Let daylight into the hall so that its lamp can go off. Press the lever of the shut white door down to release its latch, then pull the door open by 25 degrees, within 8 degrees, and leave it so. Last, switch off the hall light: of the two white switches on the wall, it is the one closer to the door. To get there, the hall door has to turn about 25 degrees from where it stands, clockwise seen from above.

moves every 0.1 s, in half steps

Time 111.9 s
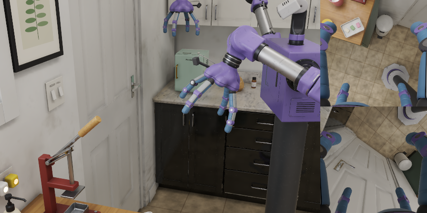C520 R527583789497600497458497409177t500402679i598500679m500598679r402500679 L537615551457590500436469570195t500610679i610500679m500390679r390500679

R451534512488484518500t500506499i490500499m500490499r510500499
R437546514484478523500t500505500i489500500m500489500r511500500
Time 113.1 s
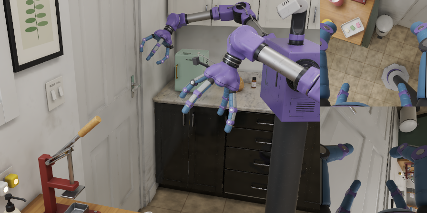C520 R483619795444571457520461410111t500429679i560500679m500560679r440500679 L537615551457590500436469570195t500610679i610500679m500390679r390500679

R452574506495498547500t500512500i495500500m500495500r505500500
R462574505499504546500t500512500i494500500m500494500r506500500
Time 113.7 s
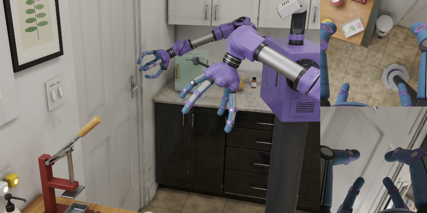C520 R472641796415538463530478407073t500449677i542500677m500542677r458500677 L537615551457590500436469570195t500610679i610500679m500390679r390500679

R500552500518520526500t500512498i487500496m500487496r513500496
R502548499521522523500t500499502i510500503m500510503r490500503
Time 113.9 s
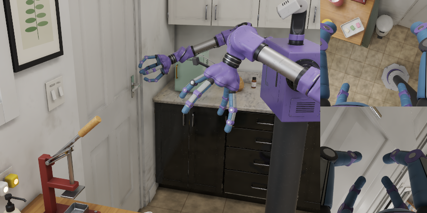C520 R472646796410532472525487404065t500454677i539500676m500539676r461500676 L537615551457590500436469570195t500610679i610500679m500390679r390500679

R504542499524522520500i509500502m500509502r491500502
R503538497527524513500
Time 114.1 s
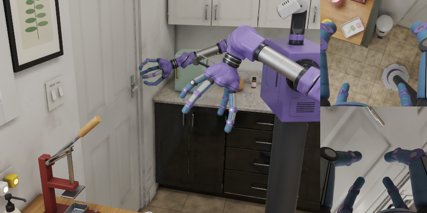C520 R473650797406529482518497402077t500451679i547500678m500547678r453500678 L537615551457590500436469570195t500610679i610500679m500390679r390500679

R501530498527524509500
R502522499528524502500
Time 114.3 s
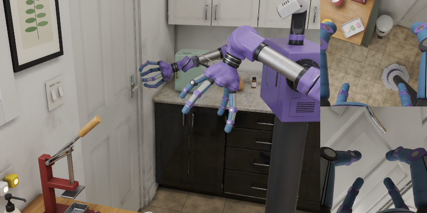C520 R473653797404528491511505401079t500450679i549500679m500549679r451500679 L537615551457590500436469570195t500610679i610500679m500390679r390500679

R503518503526522497500
R501512504524520491500
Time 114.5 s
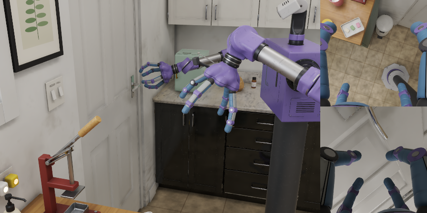C520 R473655798404529504502517401080t500450679i549500679m500549679r451500679 L537615551457590500436469570195t500610679i610500679m500390679r390500679

R502510506523518485500
R505506509521516479500
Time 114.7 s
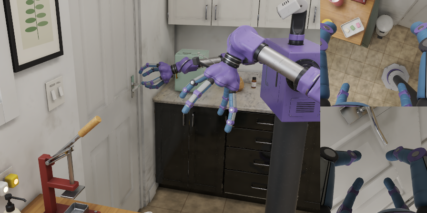C520 R474656799407535512497525403080t500450679i549500679m500549679r451500679 L537615551457590500436469570195t500610679i610500679m500390679r390500679

R504500513520512476500
R503496518517510472500
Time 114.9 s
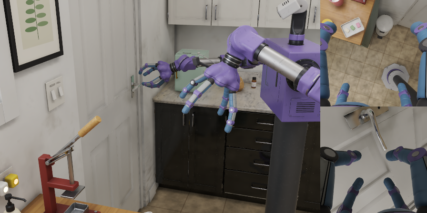C520 R474656801411542518496532405080t500450679i549500679m500549679r451500679 L537615551457590499436470570195t500610679i610500679m500390679r390500679

R502494522515506471500
R503492524512502469500
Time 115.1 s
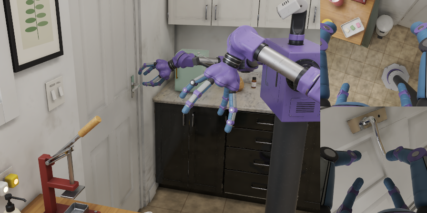C520 R475656803416550522498537407080t500450679i549500679m500549679r450500679 L537615551457590499436470570195t500610679i610500679m500390679r390500679

R501490527511498468500
R500490529509496466500
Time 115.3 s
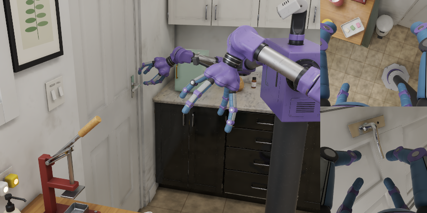C520 R475655806423559523505541409080t500450679i549500679m500549679r450500679 L537615551457590499436470570195t500610679i610500679m500390679r390500679

R499488534507494467500
R500486535507492467500
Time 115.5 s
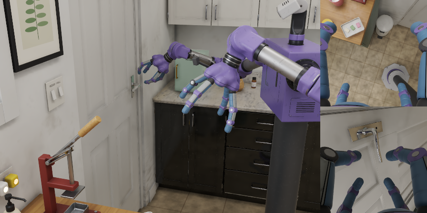C520 R475654809430568522513542410080t500450679i549500679m500549679r450500679 L537615551457590499436470570195t500610679i610500679m500390679r390500679

R498486538507488467500
R496486538503488468500
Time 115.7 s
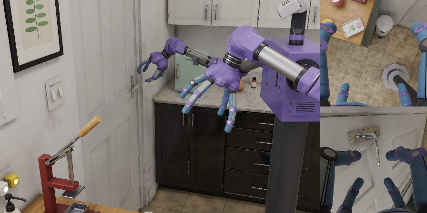C520 R475653813437575519523542412080t500450679i549500679m500549679r450500679 L537615551457590499436470570195t500610679i610500679m500390679r390500679

R496488537502488470500
R496488530502490477500
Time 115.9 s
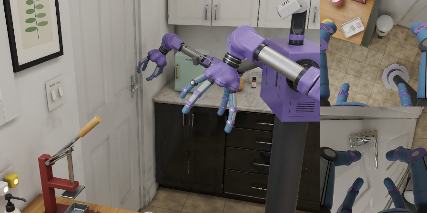C520 R475652816442580517529540413080t500450679i549500679m500549679r450500679 L537615551457590499436470570195t500610679i610500679m500390679r390500679

R498492521503492482500
R500496515503496489500
